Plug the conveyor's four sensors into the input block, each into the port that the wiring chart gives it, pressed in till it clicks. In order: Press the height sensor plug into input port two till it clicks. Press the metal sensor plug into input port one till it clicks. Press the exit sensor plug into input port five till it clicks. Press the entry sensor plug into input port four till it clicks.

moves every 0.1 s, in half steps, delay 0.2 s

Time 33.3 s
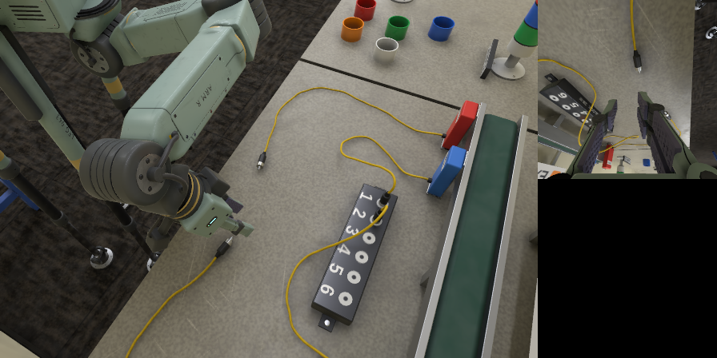C556 R482632317533592523433506574032e485586390

R479536489492478524500
R486536494494484520500e511520509
R494522497495492510500e505506509
R499506499497496503500e503500506
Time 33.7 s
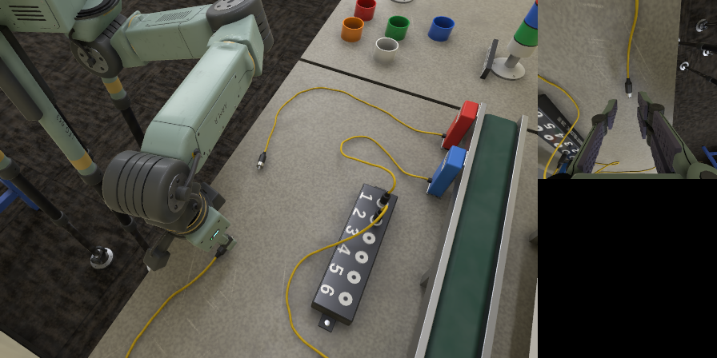C556 R476640314512597521421496561032e487592390

hold
hold
hold
hold
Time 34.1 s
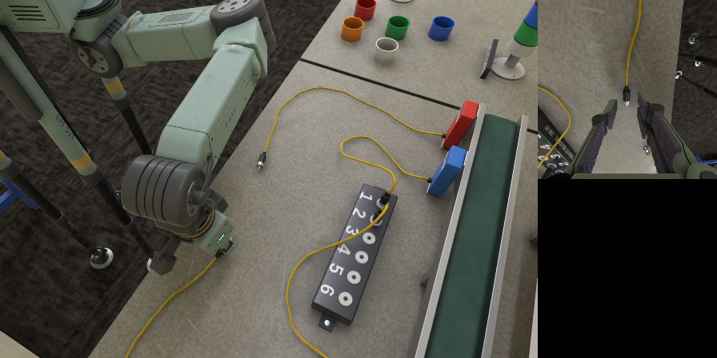C556 R475641314508598520419495559032e487592390

hold
R500522500
R500540500
R500542500501500501500
R500532500
R500524500
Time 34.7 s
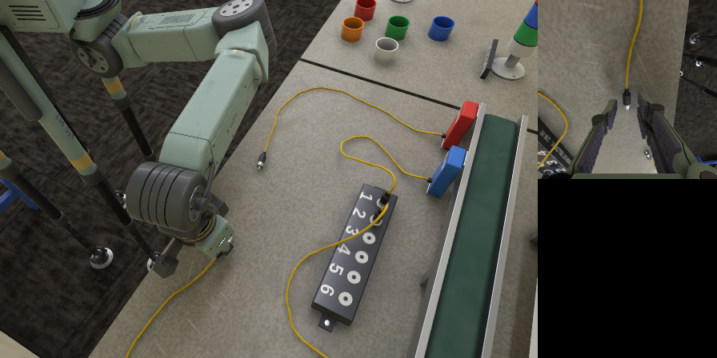C556 R475647314508598520419495559032e488595390

R500516500
hold
hold
R500502500500500500468
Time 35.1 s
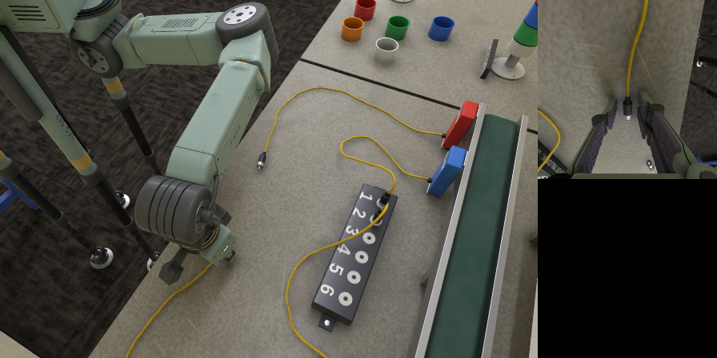C556 R475651314508598520419494559032e489597390

hold
hold
hold
hold
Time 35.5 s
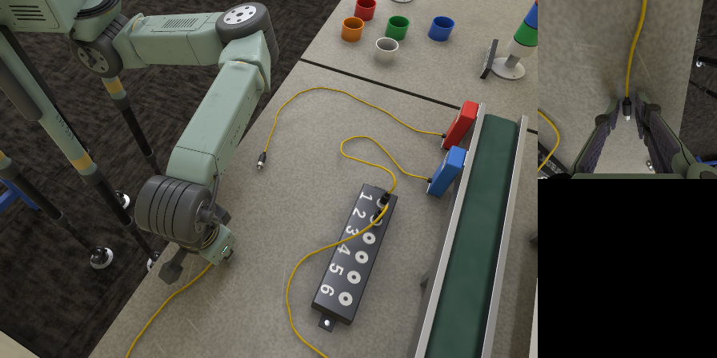C556 R475651314507598521419494559017e489597390

R500502500
hold
hold
hold
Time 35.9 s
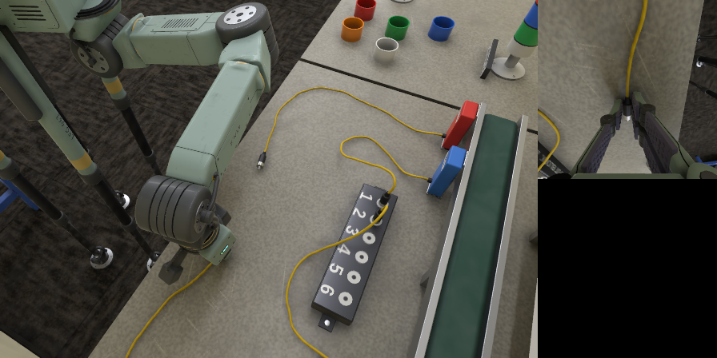C556 R475651314508598520419494559014e489597390

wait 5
R503484500493494498500
R504466499486488494500
R506456497479482492500
R510460496475478491500
R514464495472476490500
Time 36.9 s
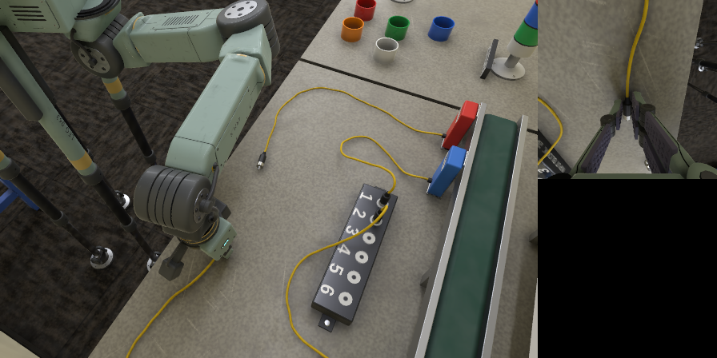C556 R476647314509599514416500554014e489593395

R517466495472476490500
R520468495473478492500
R523472495473478492500
R524474494472476490500
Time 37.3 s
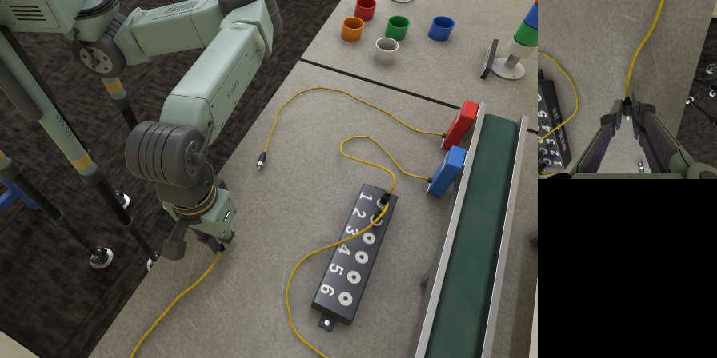C556 R479639313516599496408516536014e491589404

R527476494474476489500e509508533
R529478493474476489500e515526527
R531482493472476490500e512522527
R534484493472476490500
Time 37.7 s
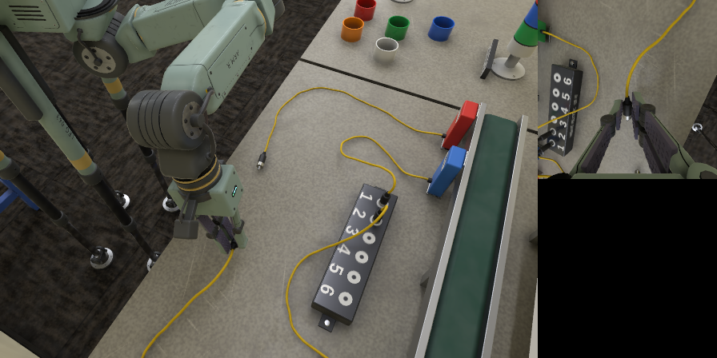C556 R484634312524595481405527518014e491589410

R533484491472478490500
R534486490474478489500
R536490491474478489500
R537492493472476490500
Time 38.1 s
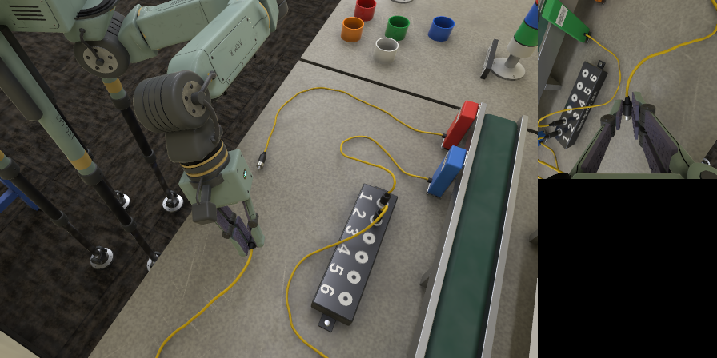C556 R492630310536587466407536492014e493592417

R537494493473476492500
R540494493473478492500
R539496492474478489500
R539498492474476489500
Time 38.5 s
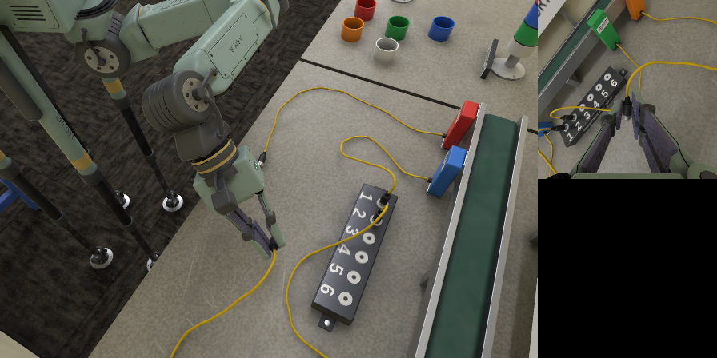C556 R500628308549576457413538468014e494594421

R540500490472476490500
R539502492472476490500
R540504493474476489500
R537506493474476489500
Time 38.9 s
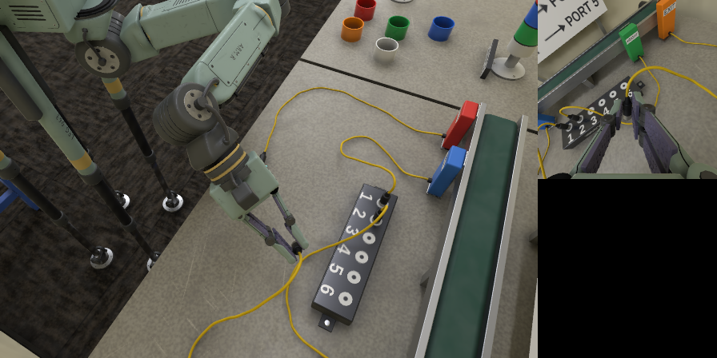C556 R508628306560564453422536449014e495596422

R536506491472478490500e503514489
R536508491472478490500e502512485
R536508491474476489500e505524479
R534512493474476489500e507536475
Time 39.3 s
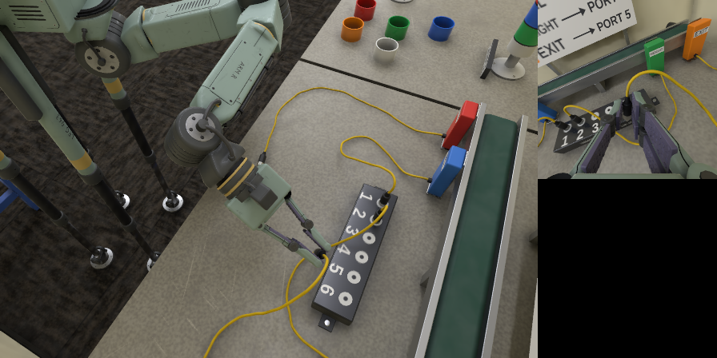C556 R516629304573550453435528429014e496600420

R533514494472476490500e504534469
R530514494472476490500e500520465
R527514494474476489500e496498463
R524516494478480491500e493486463
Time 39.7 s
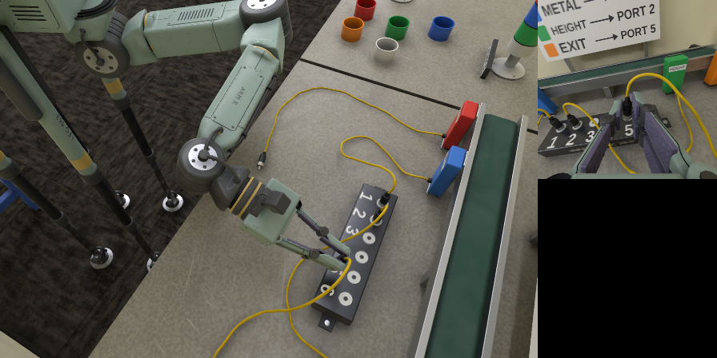C556 R525632303585533460453514413014e497607413

R521516494482484492500e493488466
R513510496489490497500e495492480
hold
R500500500
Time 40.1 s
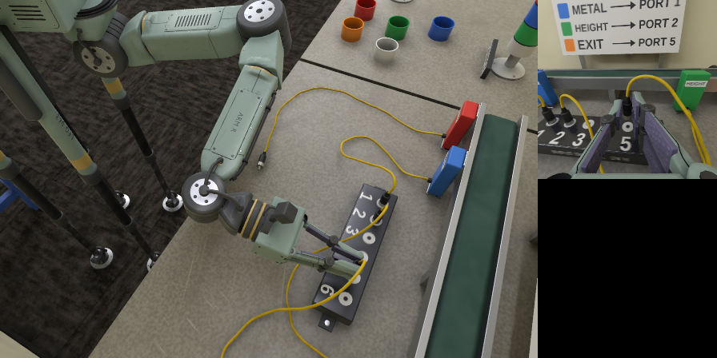C556 R530635301592521468467502406014e495605407

hold
hold
hold
hold
R500512500497500497500e499492499
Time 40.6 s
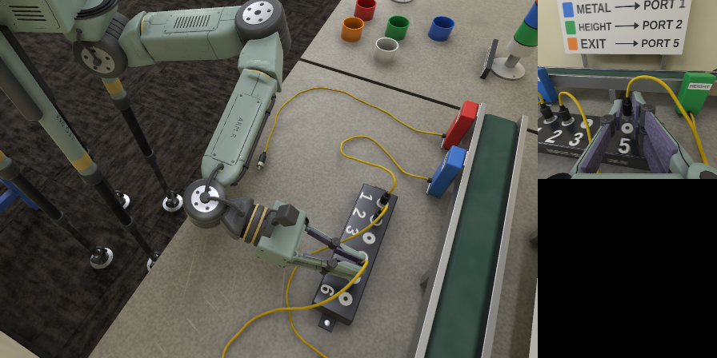C556 R530635301592521468467502406014e495604407

R501522501493500495500e496486493
R501522501e497492494
R500516500e499500496
R500512500e497496494
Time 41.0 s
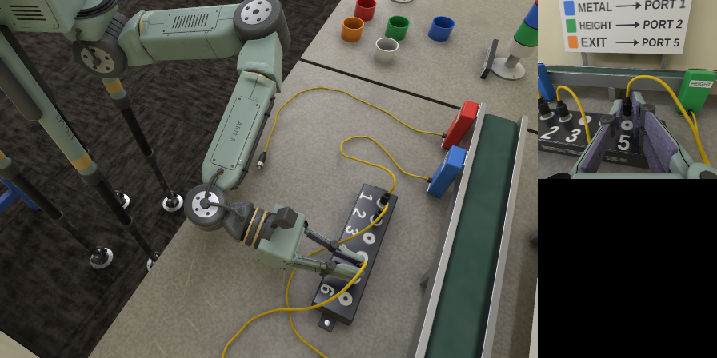C556 R530638301593518468467499406014e495603405

R500512500e496490493
R501514499e496488493
R501516499e496490493
R501518499e497496494
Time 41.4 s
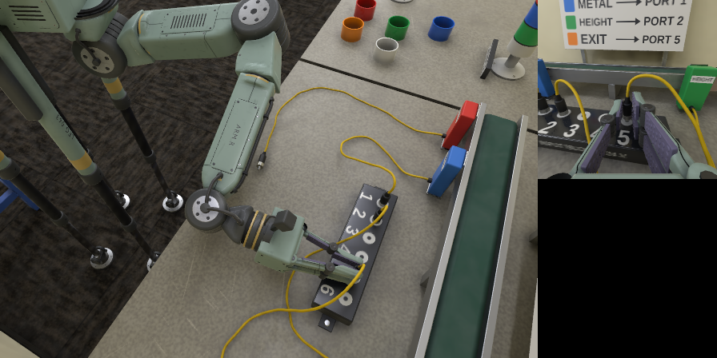C556 R530640301593518468467499405014e494601404

R503522500
R503524500
R503528500
hold
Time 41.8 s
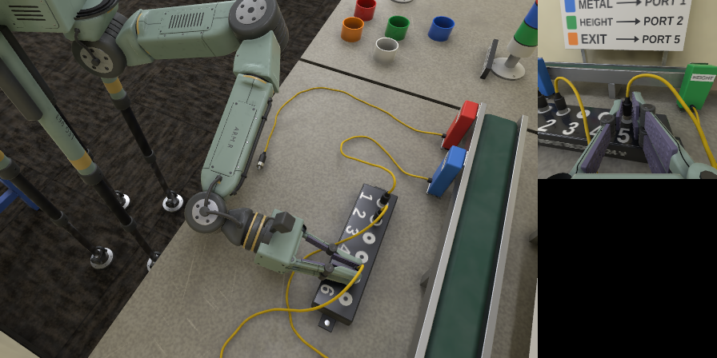C556 R530642301593517468467499406014e494600403

R501520499
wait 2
R503512500
R501504499
R501500499
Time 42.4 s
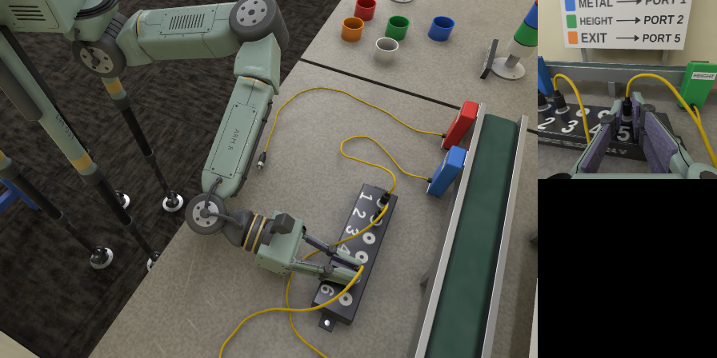C556 R530642301593516468467499405014e494601403

R501496499
hold
hold
R500496500499500499518
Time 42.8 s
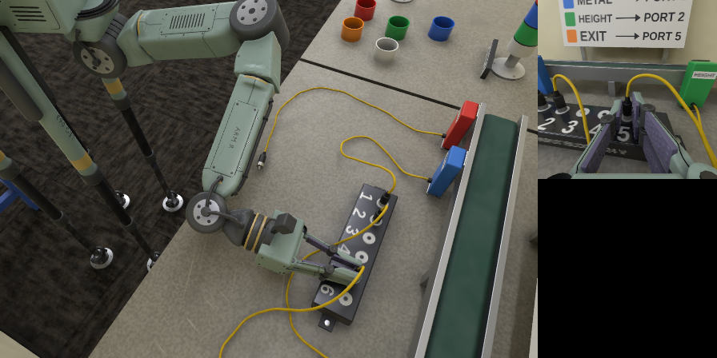C556 R530642301593519468467500405014e494600404

hold
R500496500
hold
hold
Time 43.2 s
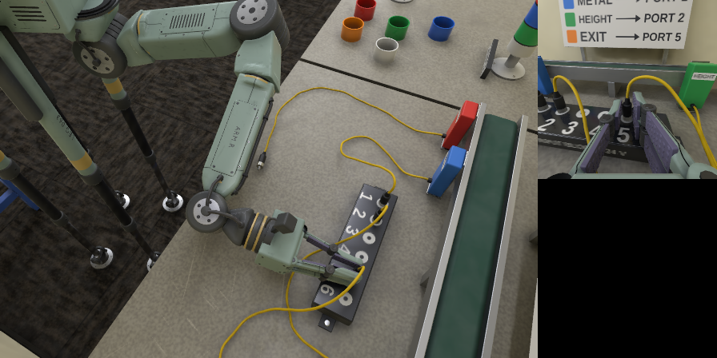C556 R530641301593518468467499405019e494600404

hold
hold
hold
R483494505
R467486511
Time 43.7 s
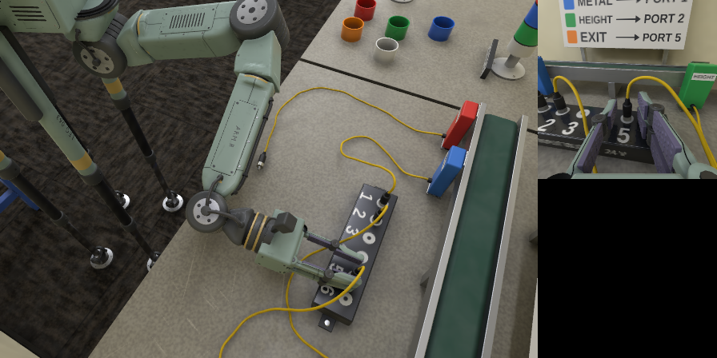C556 R530641301593518468467499405032e494600404

R465478516497494508500
R474474516491486517500
R478474520486480524500
R475476526485478528500e499496499
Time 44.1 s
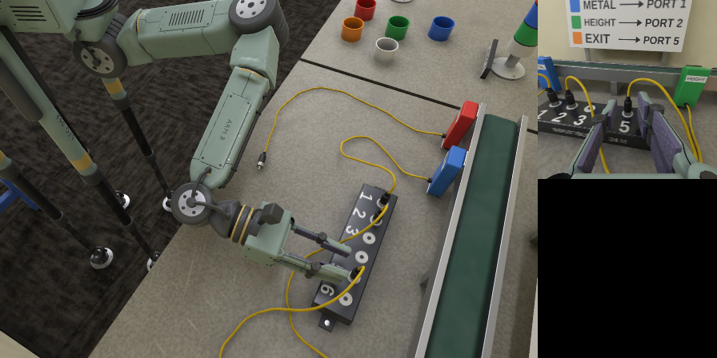C556 R524637304593523471472494404032e494598405

R475480532485478528500
R476482536483478526500
R476484542485478528500e501496513
R476484544485478528500e495474518
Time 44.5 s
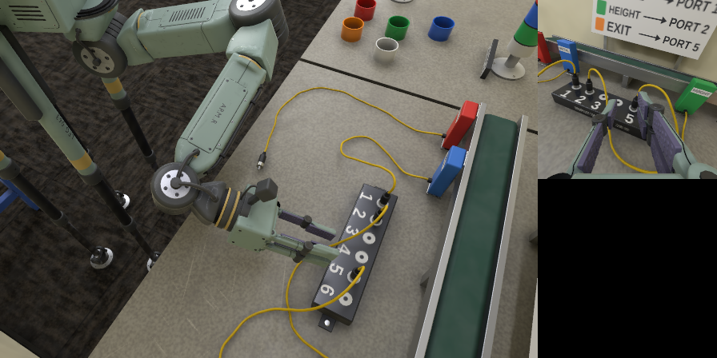C556 R518633311590539482490479403032e494599406

R476484547485476528500e498478524
R477488551485476528500e502494526
R477492554485478528500e499484534
R477492557485478528500e496476539
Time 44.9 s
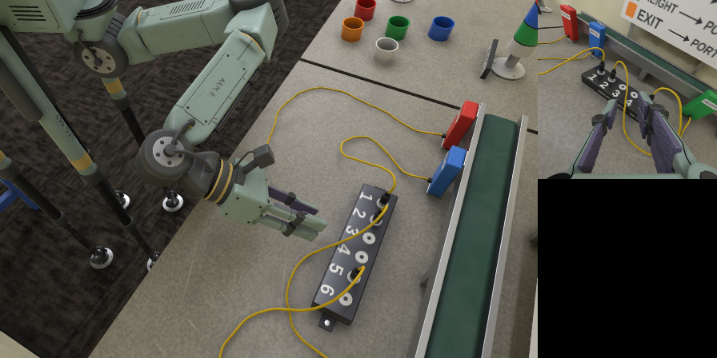C556 R513629321583556491512468406032e494595411

R475492559485476528500e493470545
R475496559486476529500e495480548
R477498557486478529500e501502548
R479500557483478529500e498500554
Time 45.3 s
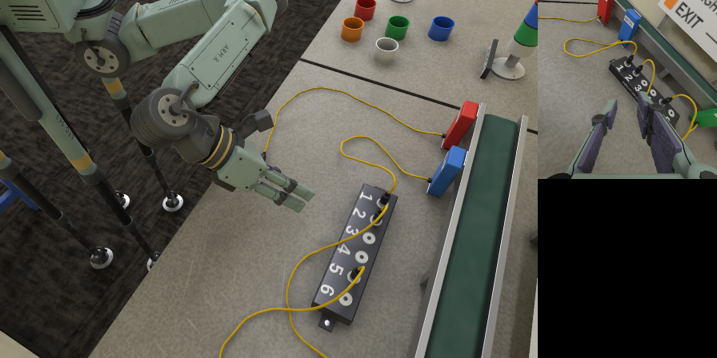C556 R507628334571571497534462414032e493590421

R479504557485476528500e492490559
R479504557486476529500e494500558
R481506556486478529500e495510559
R482510552485478528500e489502565
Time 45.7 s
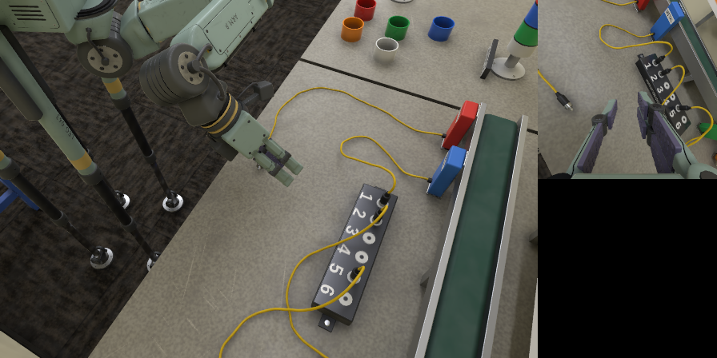C556 R502628346554584498556462426032e492590434

R483512549483478529500e486506565
R484512548485478528500e491520561
R486516543486478529500e485510560
R486518541486478529500e481508562
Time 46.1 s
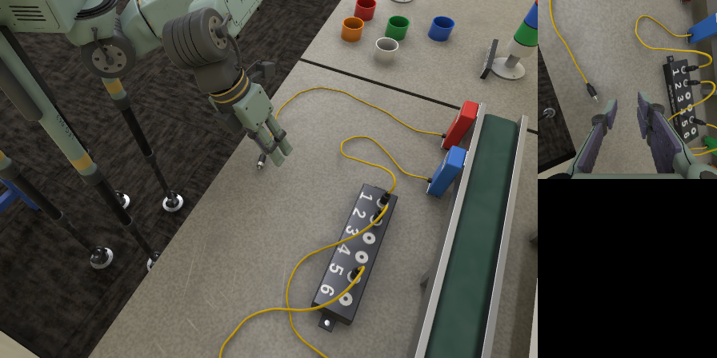C556 R498630357536593495574468441032e490593448

R487518536485478528500e487526556
R489520529485478528500e490534551
R491524525483478529500e481518550
R492526521485478528500e480516549
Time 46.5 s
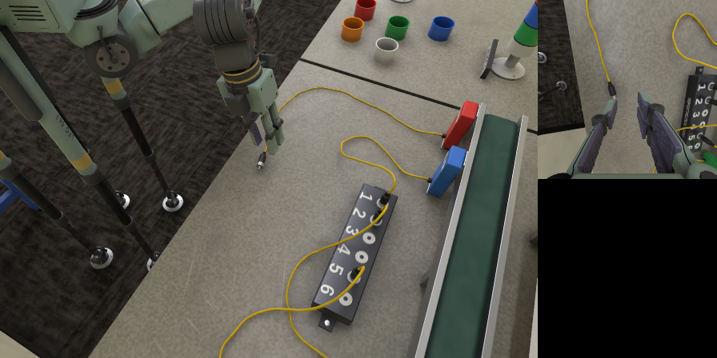C556 R495635365517598488588479458032e487597460

R495528515488480525500e487526536
R497530508489484521500
R498518504494492511500
hold
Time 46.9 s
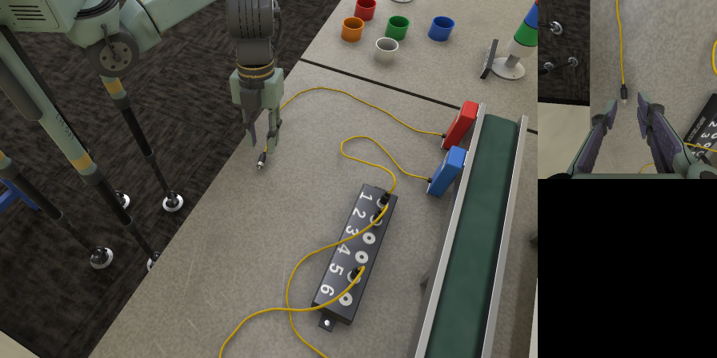C556 R494640368503598480596492472032e484601467

R500500500500500500500
hold
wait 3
R500522500
R500542500
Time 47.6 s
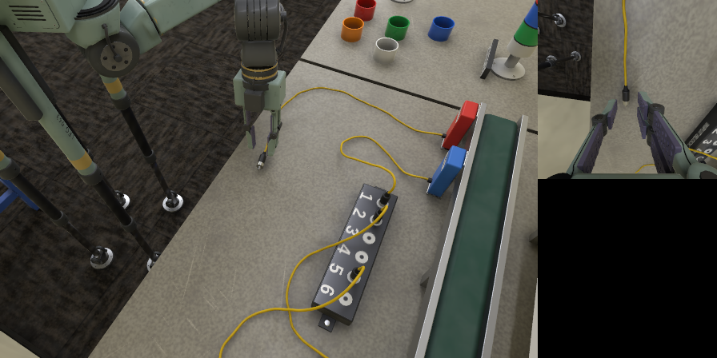C556 R494641369500598478597494474032e483604469

R500542500
R500532500
R499522501
R500516500
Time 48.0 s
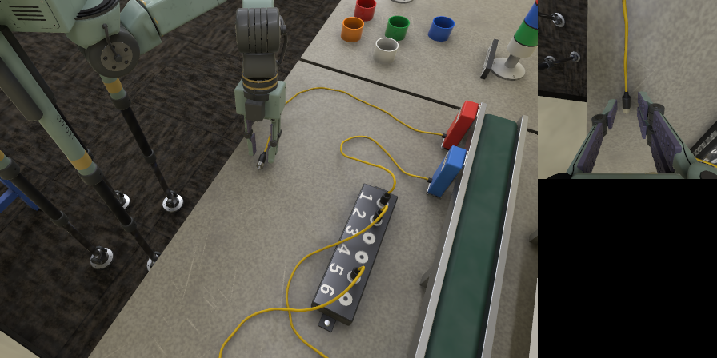C556 R494649369500598478596494474032e484607470

hold
hold
R500502500500500500490
R499502499500500500490
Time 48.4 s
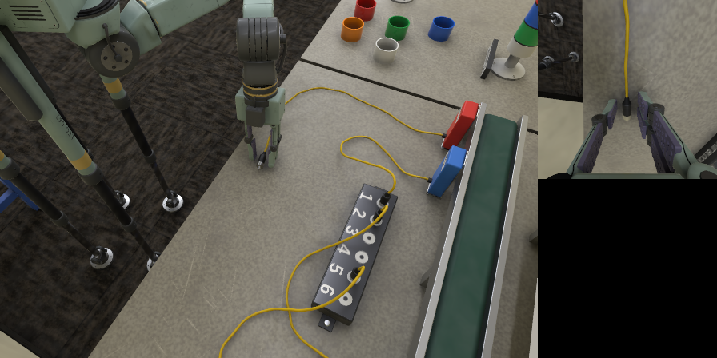C556 R494651369500598478597494475032e484608470

R497502500501500501469
hold
hold
hold
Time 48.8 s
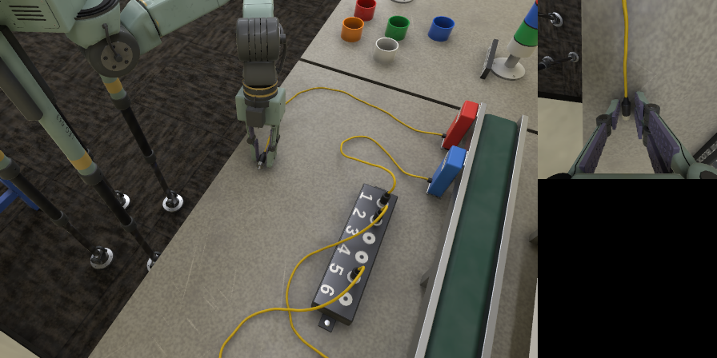C556 R494651369500598479597494475020e484608470

R500502500
hold
hold
hold
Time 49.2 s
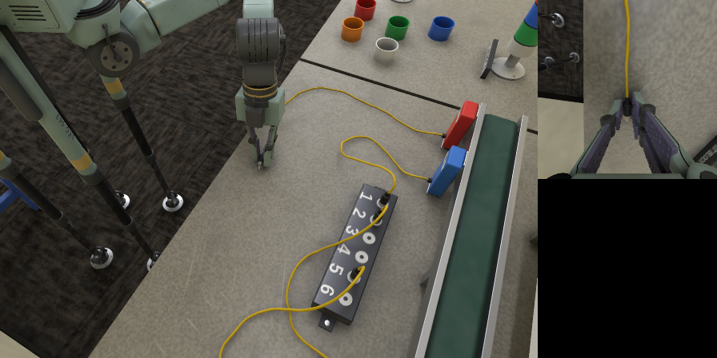C556 R494651369500598479597494474014e484608470

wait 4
R501482499502506493500
R503460494508512485500
R506452489512516478500e508454468
R510456485515520475500
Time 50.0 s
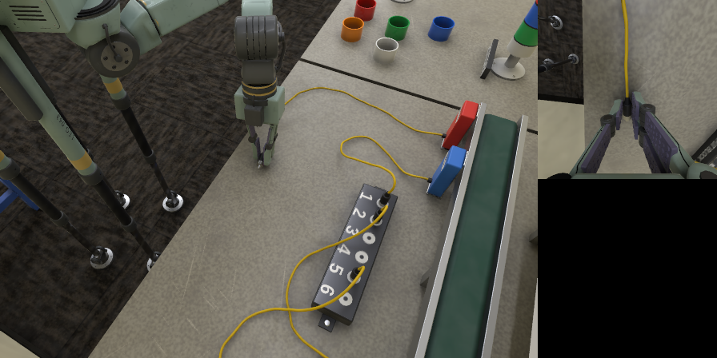C556 R494647368505598481595490470014e484604468

R514460479517522474500
R515464475515522472500
R518466470515522472500
R520470465515522472500
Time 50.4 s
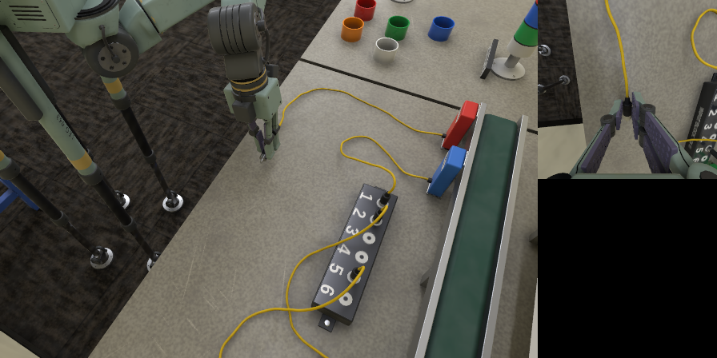C556 R497638364522597491586477454014e486593459

R521472461517522471500
R523476460515522472500e503468448
R524478458515524472500e515496445
R527482456515524472500e516502444
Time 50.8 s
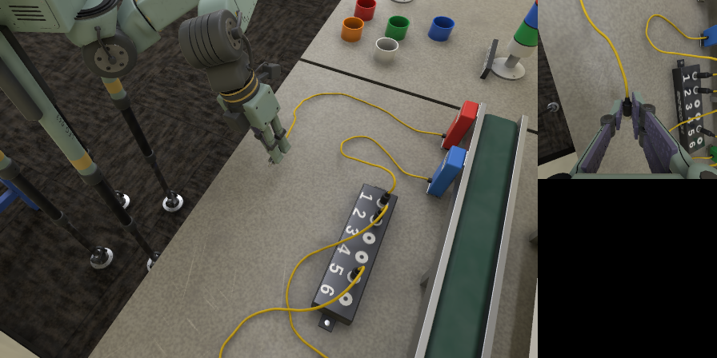C556 R501633357538592497573468439014e486585450

R527486453515522472500e508488447
R527486450514522471500e502482449
R529488449514522471500e510504449
R532492449515522472500e512512451
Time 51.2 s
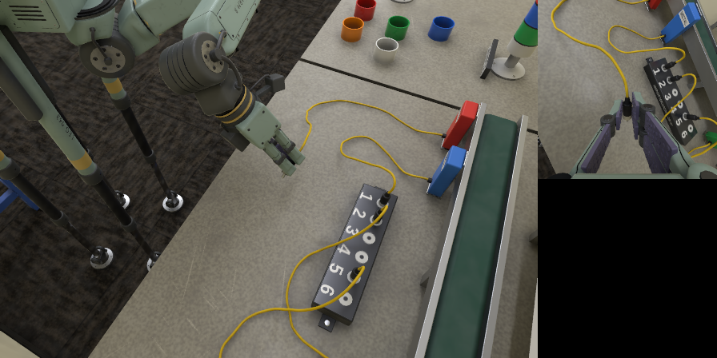C556 R508629346558582499551463422014e489582435

R532496449515522472500e504500458
R532496449514522471500e499492460
R532498452514524471500e507512463
R533502450515524472500e510522466
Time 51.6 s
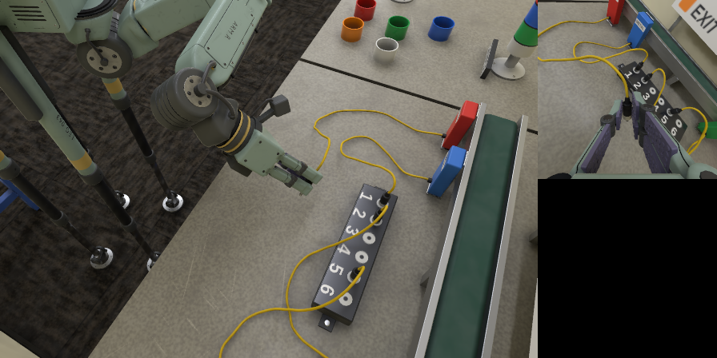C556 R514627334573568497530464411014e490583425

R533504453515522472500e508520471
R531504454515522472500e511528474
R530508456515524472500e508522479
R531512460515524472500
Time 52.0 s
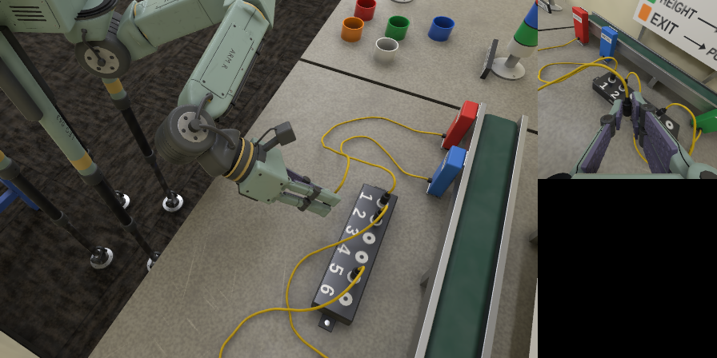C556 R521627325584554492510470405014e491586419

R531512463514524471500
R531512466514524474500
R529516470515524472500
R528518474515522472500
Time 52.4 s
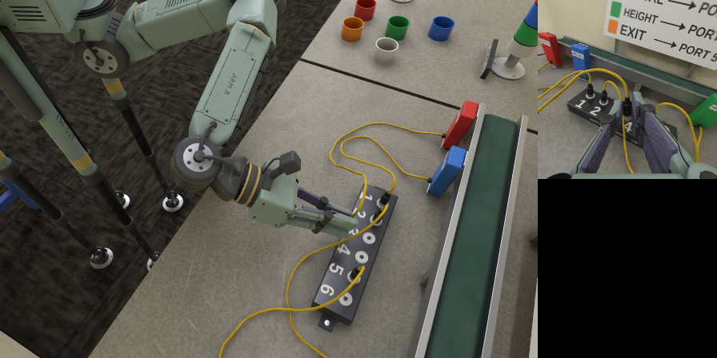C556 R527630316591537482488482402014e492589414

R526520478514520476500
R525520485511518482500
R514514495506512489500
R504506499
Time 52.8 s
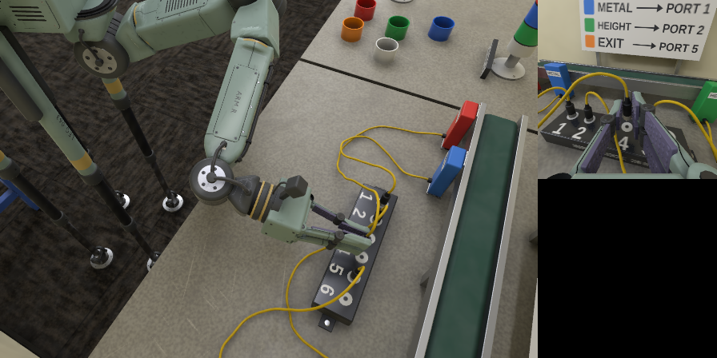C556 R533633311593523471471496404014e492590413

hold
hold
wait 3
R501512501503500500500
R501524501
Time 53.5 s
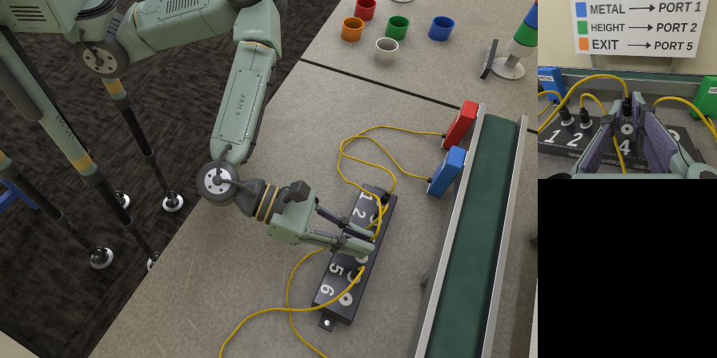C556 R535634310593520468468499405014e492590413

R500522500
R500516500
R499514499e500500494
R499512499
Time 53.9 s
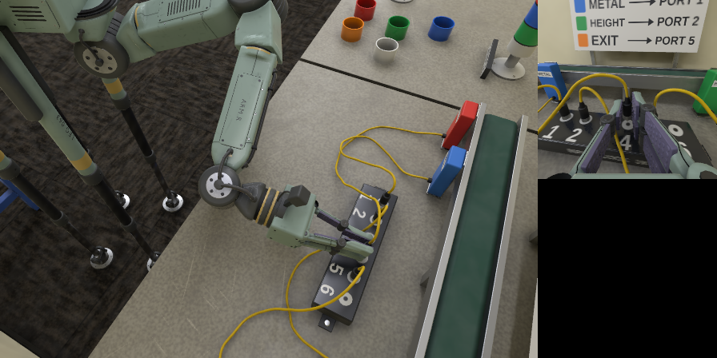C556 R535638311593520468468500405014e493593413

R500512500503498500500
R501516501
R501518501
R501522501
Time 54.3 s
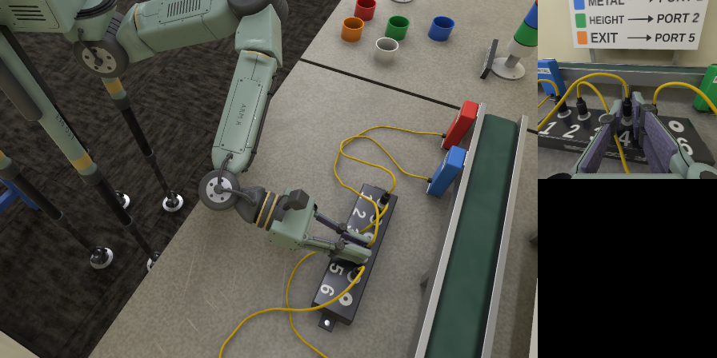C556 R535640310593520469468501405014e493593411

R501524501
R501526501
R501522501
hold
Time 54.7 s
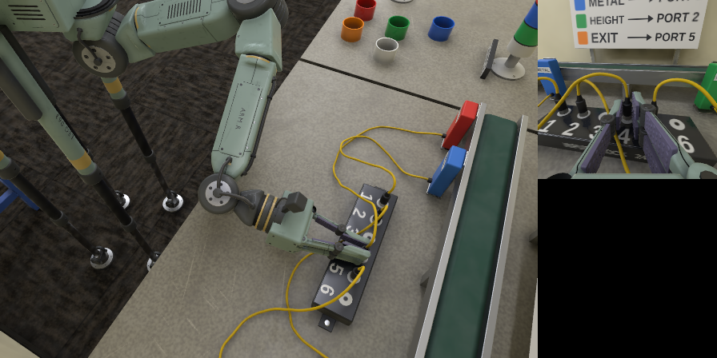C556 R534641310593519469468501405014e493594411

hold
R501512501
R501504501
R501500501
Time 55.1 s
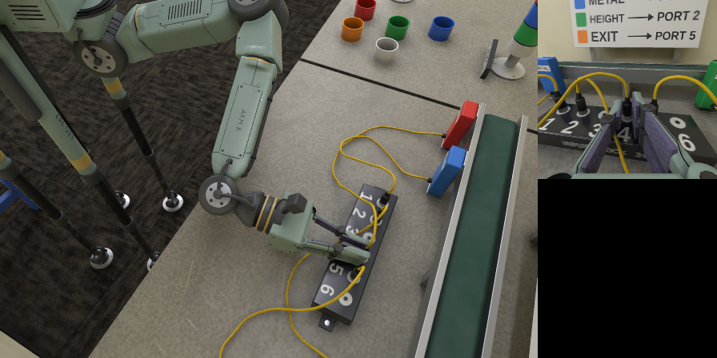C556 R534642310593519469468501405014e494595411

R501496501
hold
R500496503
hold
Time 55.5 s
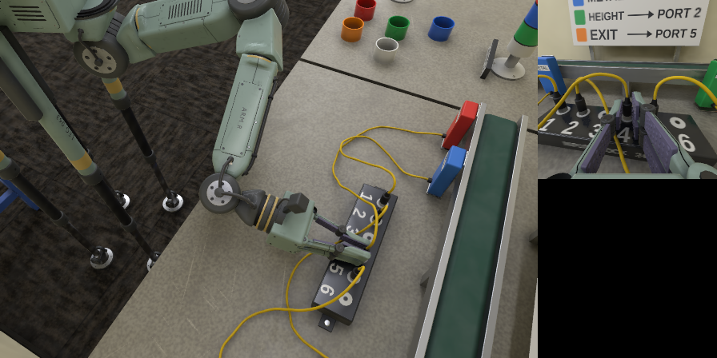C556 R535642310593521469468501405014e493594411

hold
R500498500
hold
R500498500500500500500
hold
R500500500
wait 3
R500500500500500500512
